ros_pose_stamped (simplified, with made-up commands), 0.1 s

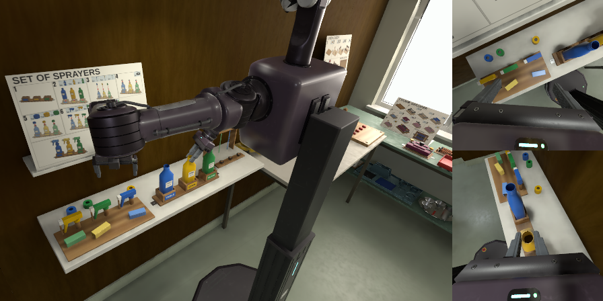R 432 48 976, 16 58 -80, 96 -27 0, 25. L 423 397 1051, 23 -13 -96, -50 -87 0, 110. Base. Camera -351 731 1691, 55 -65 -53, -70 -70 13
right_pose: {position: {x: 0.4322, y: 0.0484, z: 0.9760}, orientation: {x: -0.756, y: -0.573, z: -0.253, w: 0.190}}
right_gripper: {position: 0.0249}
left_pose: {position: {x: 0.4226, y: 0.3971, z: 1.0507}, orientation: {x: 0.957, y: -0.257, z: 0.128, w: 0.034}}
left_gripper: {position: 0.1100}
base: {forward: 0.0000, left: 0.0000, turn_left: 0.000}

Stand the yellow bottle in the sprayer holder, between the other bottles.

right_pose: {position: {x: 0.4325, y: 0.0486, z: 0.9745}, orientation: {x: -0.756, y: -0.572, z: -0.253, w: 0.191}}
right_gripper: {position: 0.0440}
left_pose: {position: {x: 0.4230, y: 0.3973, z: 1.0503}, orientation: {x: 0.957, y: -0.257, z: 0.128, w: 0.035}}
base: {forward: -0.0001, left: 0.0000, turn_left: 0.000}
